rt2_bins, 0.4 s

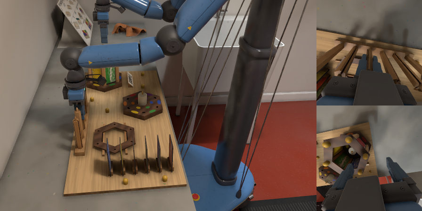R 522 -254 215, 0 0 -100, 0 -100 0, 94. L 605 202 98, 0 0 -100, 1 -100 0, 17. Base. Camera 457 1041 726, -13 -81 -58, -99 13 4

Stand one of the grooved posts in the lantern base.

0 128 128 128 128 128 128 0 124 126 172 128 128 124 255 128 128 128
